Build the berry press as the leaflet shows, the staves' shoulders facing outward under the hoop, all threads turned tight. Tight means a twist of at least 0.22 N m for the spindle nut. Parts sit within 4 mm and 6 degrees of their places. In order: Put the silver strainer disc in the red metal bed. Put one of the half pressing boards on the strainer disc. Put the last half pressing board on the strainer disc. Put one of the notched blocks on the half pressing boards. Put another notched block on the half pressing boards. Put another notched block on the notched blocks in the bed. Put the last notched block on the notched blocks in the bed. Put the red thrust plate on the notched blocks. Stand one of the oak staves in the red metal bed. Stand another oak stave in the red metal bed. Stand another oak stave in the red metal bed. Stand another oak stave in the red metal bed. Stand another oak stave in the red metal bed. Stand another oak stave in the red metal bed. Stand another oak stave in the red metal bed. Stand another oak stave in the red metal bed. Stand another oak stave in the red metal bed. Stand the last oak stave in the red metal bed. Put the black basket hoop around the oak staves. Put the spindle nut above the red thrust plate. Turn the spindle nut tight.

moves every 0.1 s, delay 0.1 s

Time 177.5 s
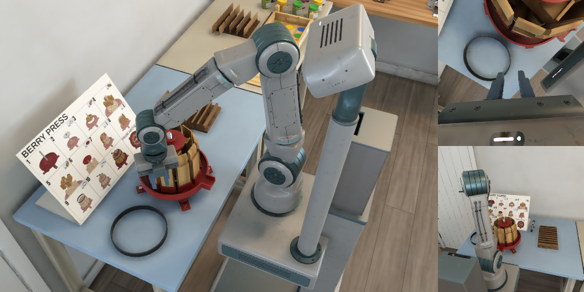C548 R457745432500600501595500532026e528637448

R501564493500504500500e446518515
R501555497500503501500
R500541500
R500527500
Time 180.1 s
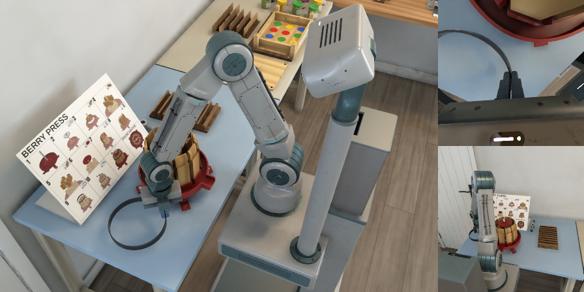C548 R458769428500600500596500526002e508643453

R502431505
R505431508500501500500
R509433515500506500500
R513438523500512500500
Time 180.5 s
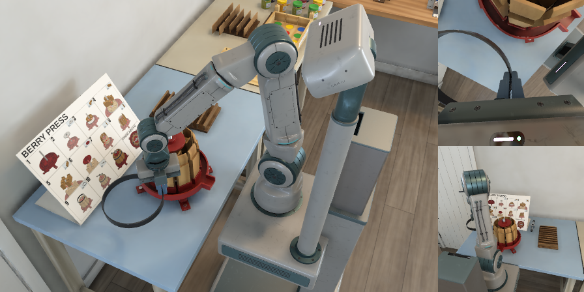C548 R459741430500600500596500526002e532636446

R520449535500520499500
R527461545500526499500
R531478553500530499500e528503478
R533492556500530499500e519503481
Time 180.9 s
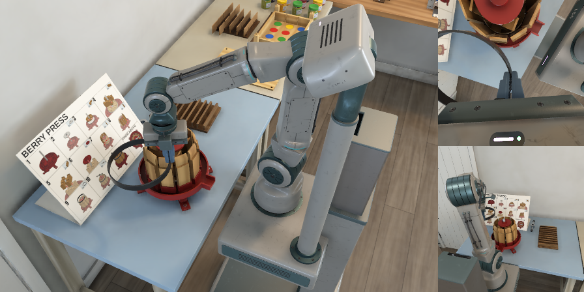C548 R466720442502600500600498502002e549636437

R530506551500526498500
R524515541500521499500
R514520525501514500500
R507519512501508500500
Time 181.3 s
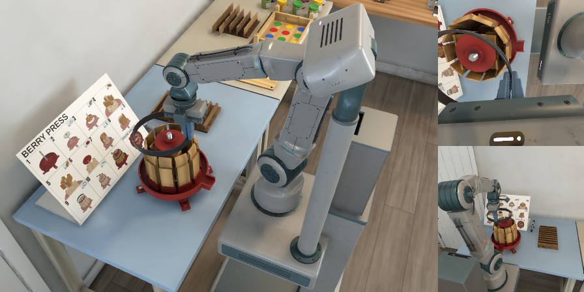C548 R478721462503600498594496466002e554637433

R502511504
hold
R500500500500501501500
hold
